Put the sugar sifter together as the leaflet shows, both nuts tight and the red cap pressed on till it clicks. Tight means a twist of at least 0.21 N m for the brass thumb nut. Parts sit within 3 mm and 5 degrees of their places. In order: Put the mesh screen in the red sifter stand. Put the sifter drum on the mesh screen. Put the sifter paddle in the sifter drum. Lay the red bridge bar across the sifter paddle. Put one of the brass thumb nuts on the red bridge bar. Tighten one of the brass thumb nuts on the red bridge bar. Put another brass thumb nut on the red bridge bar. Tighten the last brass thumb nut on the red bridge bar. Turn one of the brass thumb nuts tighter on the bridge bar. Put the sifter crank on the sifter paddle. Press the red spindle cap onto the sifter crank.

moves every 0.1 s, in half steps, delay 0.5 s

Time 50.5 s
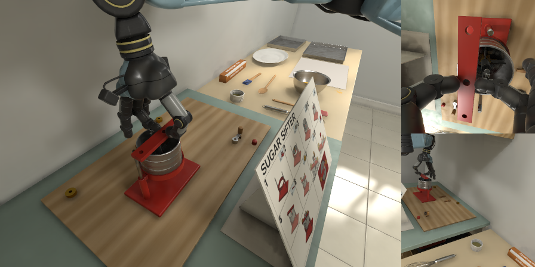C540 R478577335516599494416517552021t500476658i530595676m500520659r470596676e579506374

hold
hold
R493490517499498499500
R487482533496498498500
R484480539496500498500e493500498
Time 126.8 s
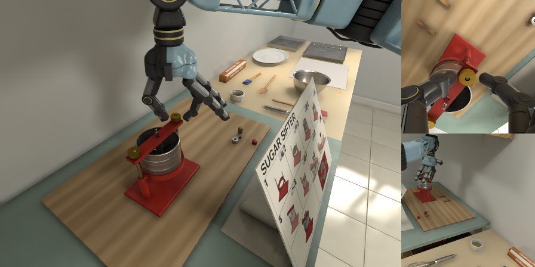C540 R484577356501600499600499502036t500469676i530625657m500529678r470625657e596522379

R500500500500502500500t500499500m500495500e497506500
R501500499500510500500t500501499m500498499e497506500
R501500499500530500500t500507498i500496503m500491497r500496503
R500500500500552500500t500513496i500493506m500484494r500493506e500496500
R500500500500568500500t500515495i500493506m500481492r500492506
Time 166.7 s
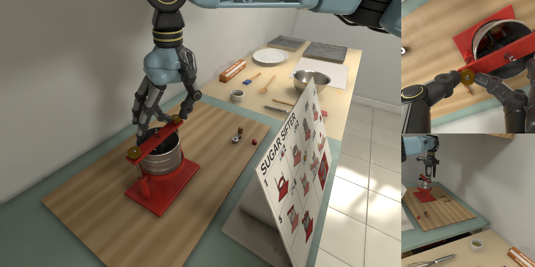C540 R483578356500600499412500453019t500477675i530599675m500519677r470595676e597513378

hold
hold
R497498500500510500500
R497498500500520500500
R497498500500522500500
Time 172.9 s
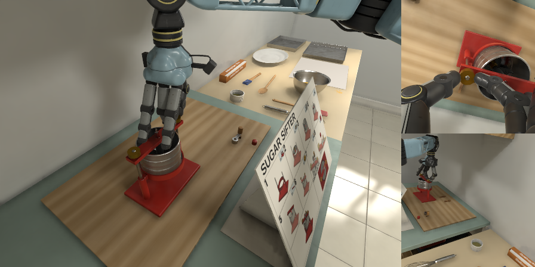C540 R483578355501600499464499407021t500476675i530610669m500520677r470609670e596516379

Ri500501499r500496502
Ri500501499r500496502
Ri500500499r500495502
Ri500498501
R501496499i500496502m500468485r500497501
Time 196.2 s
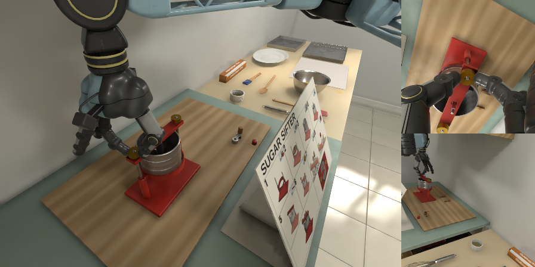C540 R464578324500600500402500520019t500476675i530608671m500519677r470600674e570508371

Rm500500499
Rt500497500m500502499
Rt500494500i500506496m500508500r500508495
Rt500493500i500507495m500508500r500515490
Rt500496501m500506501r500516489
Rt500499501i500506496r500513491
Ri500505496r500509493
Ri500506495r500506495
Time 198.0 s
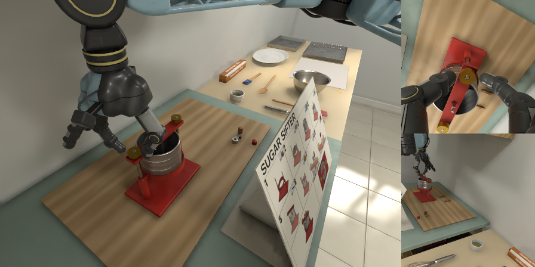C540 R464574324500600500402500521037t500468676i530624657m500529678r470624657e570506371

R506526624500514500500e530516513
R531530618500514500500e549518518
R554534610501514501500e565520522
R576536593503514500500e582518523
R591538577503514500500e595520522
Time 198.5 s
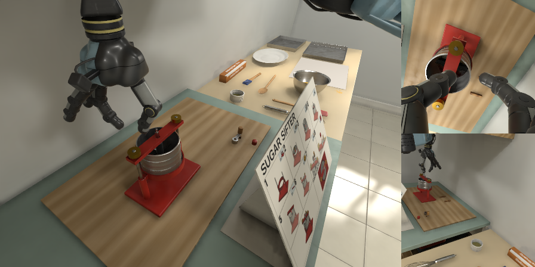C540 R460570342500600500404500526037t500468676i530624657m500529678r470624658e573507372

R602540562501512501500e604520520
R608546551500512500500e610518514
R611548540500514500500e610518509
R613552530501514499500e609524504
R614554521499510499500e608528500
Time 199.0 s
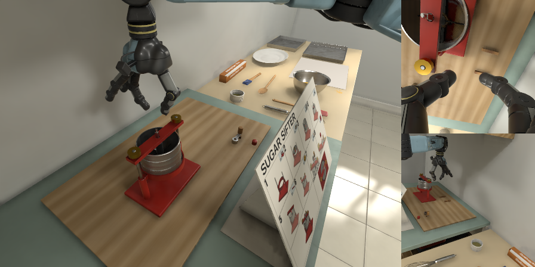C540 R470578368500600499407500538037t500468676i530624657m500529678r470624658e586511376

R613558514499508499500e605526494
R610560509e605524488
R603558504e597526485
R586548500e583524484
R564536499e563518486
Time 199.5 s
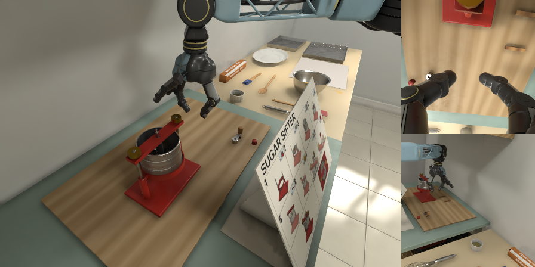C540 R502592381499600500413499549037t500468676i530624657m500529678r470624658e621518379

R534520499
R513508499
hold
hold
R501520501500504500500
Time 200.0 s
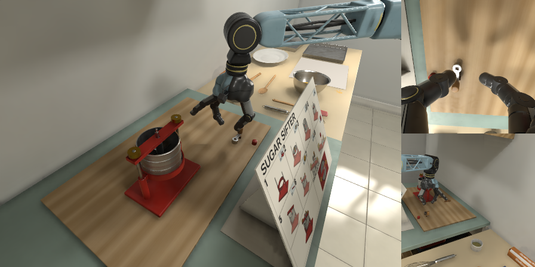C540 R526605383499600500414499551037t500468676i530624657m500529678r470624658e642524376

R504542502500508500500
R504552502e496532501
R501550501501504499500
R500542500
R501530499e500520503
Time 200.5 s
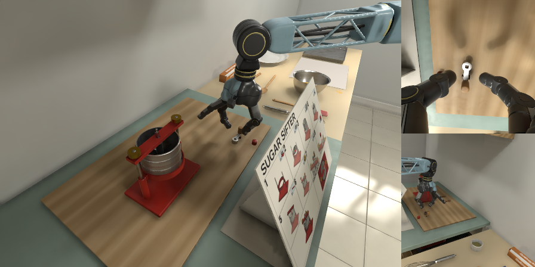C540 R531608383500600500414500552037t500468676i530624657m500529678r470624658e646525375

R501514499
hold
R500504500500500500500
R500504500
Rt500502500m500499500
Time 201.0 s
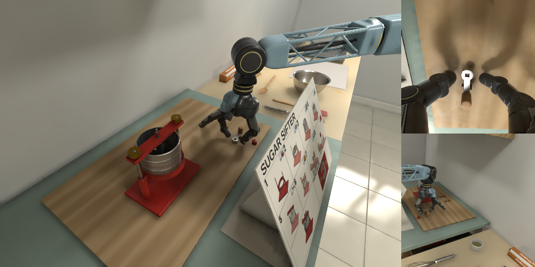C540 R531620383501600500417500555037t500468676i530624657m500529678r470624658e645530376

Rt500505500m500495500
hold
Rt500505500
Rt500506500m500495500
Rm500495500
Rt500506500m500495500
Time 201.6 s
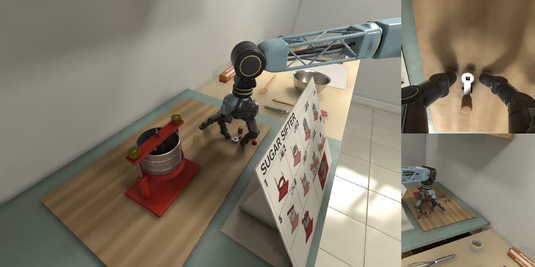C540 R531621383501600500417501555035t500469676i530624657m500528678r470624658e645532376

Rt500506499m500495500
Rt500506499m500499500
Rt500506500m500501500
Rt500501500m500499500
Rt500505498i500499502m500490497r500499501
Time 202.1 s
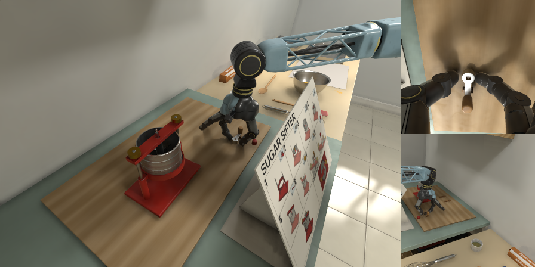C540 R532621383501600500417501555024t500473676i530624657m500520678r470624658e645532376

Rt500510496i500496504m500481493r500495504
Rt500514494i500493506m500477490r500491507
Ri500493506m500479491r500492507
Rt500514495i500492506m500479491r500492506
Ri500492506r500492506
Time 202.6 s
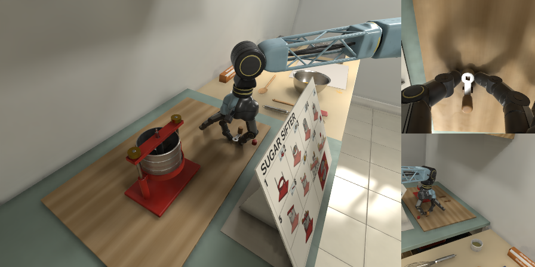C540 R532621383501600500417501555020t500477676i530624657m500520678r470624658e645532376

Ri500492506r500492505
Ri500492505r500492505
R500500500i500492505r500494504
R500484500i500493504r500494504
R499462499t500511497i500492504m500482493r500496502
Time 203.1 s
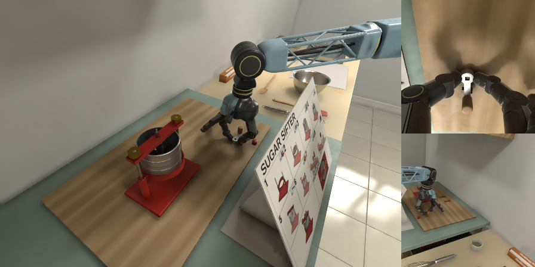C540 R531621383501600500417501555016t500478675i530615665m500517677r470613666e645532376

R493438493t500506498m500488496r500499501e500468500
R484424485t500505499i500494503m500491497r500499500e489464502
R467414473t500506498i500495502m500489496r500500499e473458506
R453408459m500490496r500502499e459448508
R440410449500498500500t500507498m500488496r500498501e443450508
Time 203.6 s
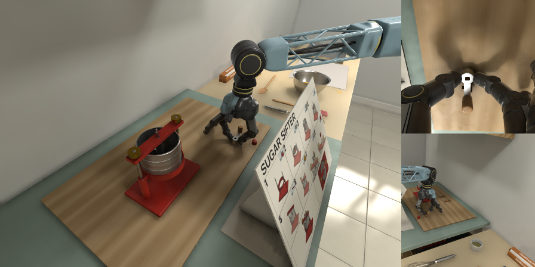C540 R531619383501600500417500555016t500478675i530604672m500517677r470603673e645531376

R435412446500496500500t500509497m500486495r500497501e434450508
R431416444500496500500t500510496m500484493r500501499e430450506
R428422444500496500500t500512496m500482493r500499500e423454505
R422430441500496500500t500510497m500484494r500497501e416462503
R418438439501496499500t500508497i500499500m500486495r500496502e408462500
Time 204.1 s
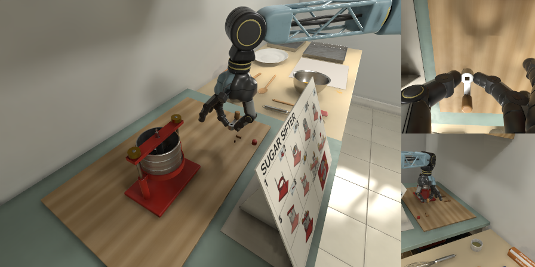C540 R522595375500600501416500555017t500477676i530595676m500518678r470603673e637518377

R411450437503496500500t500505498m500491496r500496502e400468496
R406462437501494501500r500496501e394476493
R405478440t500507498i500501500m500489496r500498501e394486490
R409490444t500507498r500499500e400492488
R426496454t500506498m500491497e419498487
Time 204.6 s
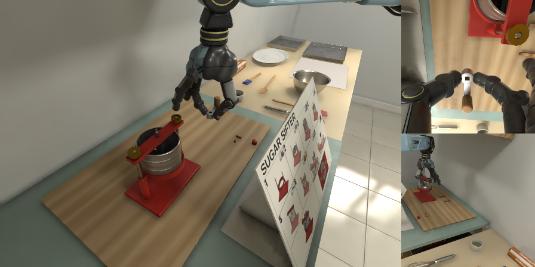C540 R502576359500600502414500552016t500478675i530594676m500517678r470598675e616506378

R446496468t500507498m500488496e442500490
R474498483t500509497m500486495
Rt500506498i500499500m500490496
R500500500
hold
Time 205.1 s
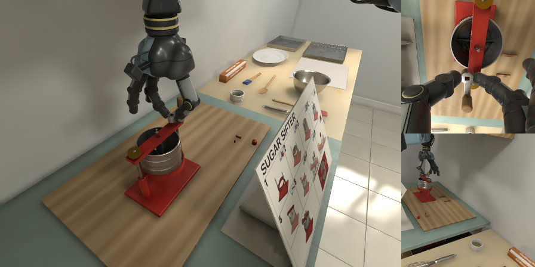C540 R479570344501600502413499550017t500477675i530595676m500518678r470594676e590502375

R499500499
R495500491503500497500
R488502484506502495500
R489508485
R496518493e489510499
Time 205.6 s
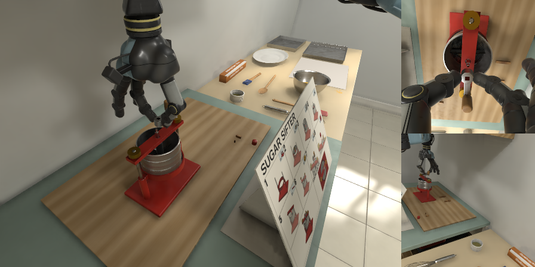C540 R475570342500600502413499550017t500477675i530594676m500518678r470594676e586502375

R501526501e498520504
R500528500e497516503
R499526499e500512503
R501522499e500512503
hold
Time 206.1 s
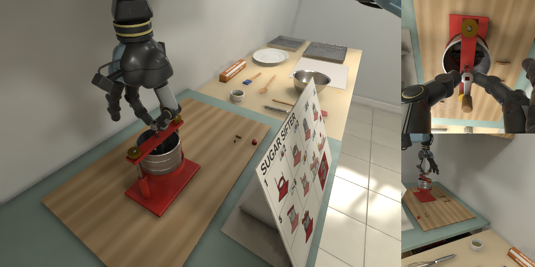C540 R474572340502600505414500550017t500477675i530594676m500518678r470594676e582501373

R500504500
hold
hold
R500500500500512500500
R500500500500522500500
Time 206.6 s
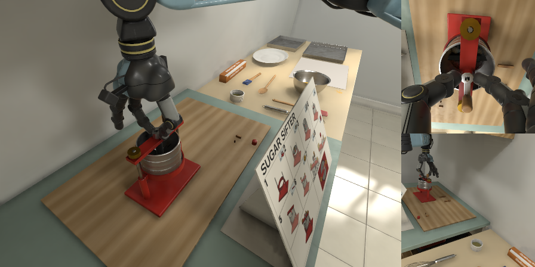C540 R474578340502600505414500550017t500477675i530594676m500518678r470594676e582504374

R500498500500526500500i500501500m500489496e499496499
R500500500500524500500t500508497m500487495
R500500500500516500500t500510497m500485494
R500500500500502500500t500511496m500483493
R500498500500484500500t500509497m500485494
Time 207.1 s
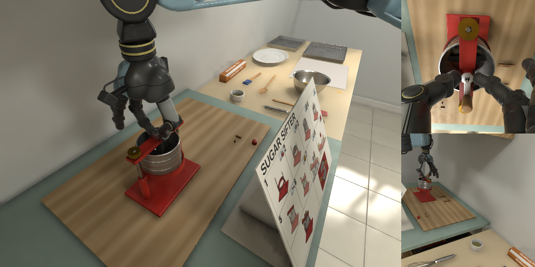C540 R474578340503600505417500555017t500477675i530594676m500518678r470594676e582504374

R500498500500472500500t500505499i500499501m500490497r500499500e503508503
R500498500500480500500t500506498i500499500m500489496
R500500500500492500500t500508497m500487495r500501500
Rt500507498m500489496r500501500
Rt500506498m500490496
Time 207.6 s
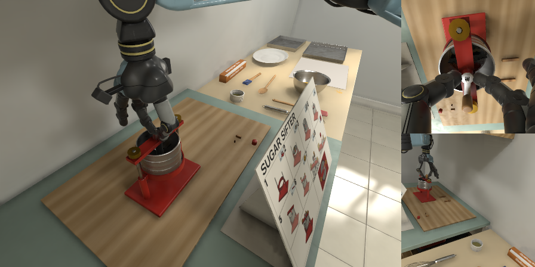C540 R474578340503600504422500563016t500478675i530595676m500517678r470594676e581503374

Rt500504499m500493498
Rt500502499m500497499
Rt500499500m500501500
hold
Rt500499500
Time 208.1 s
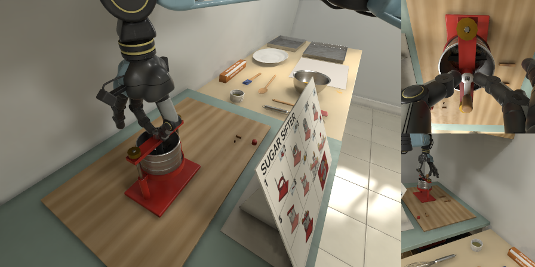C540 R474578340503600505416500555017t500477676i530594676m500518678r470595676e582504374

Rt500499500m500501500
Rt500497500i500502499m500503500r500502499
Rt500493500i500511495m500508500r500511494
Rt500494500i500520489r500517491
Rt500497500r500517490
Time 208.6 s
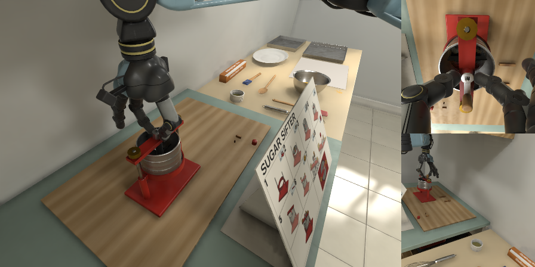C540 R474578340503600505416500555020t500476676i530594676m500519678r470595676e582504374

Ri500515490r500516489
Ri500512492r500513490
Ri500510493r500510492
Ri500506495
Rr500503498
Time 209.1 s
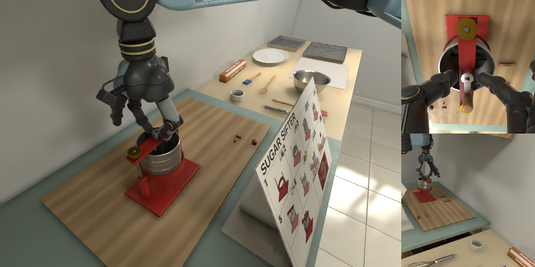C540 R474578340503600505416500555034t500470676i530610668m500527678r470610668e582504374

Ri500502498
Ri500504496
R500496500i500503497m500499500
R500476500t500501500i500504496
R501456499i500505496e504478496
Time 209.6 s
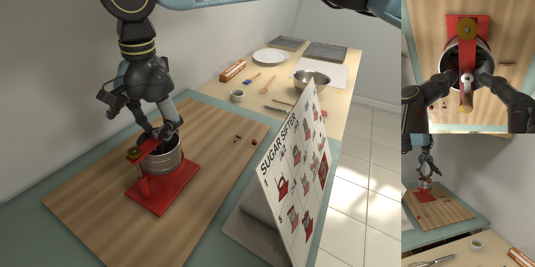C540 R474578340503600505416500555034t500470676i530622660m500527678r470624657e582504374

R513454494e511478498
R527466489500502500500t500501500i500503497e523482501
R555482480500508500500e545482505
R579494474500518500500e565486509
R593504478499536501500e577486508
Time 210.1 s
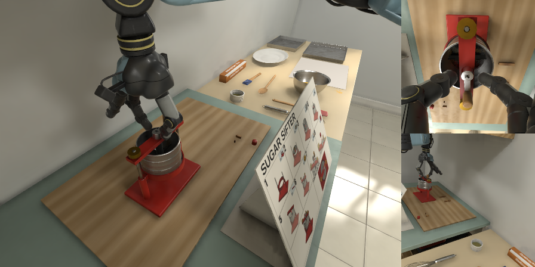C540 R474573340502600505416499555033t500470676i530622659m500527678r470624657e582501374

R594512485497554500500e585486507
R592522500497564500500e586494506
R587530513496568501500e593498505
R582538528496568501500e593502502
R576540542497566500500e588506499
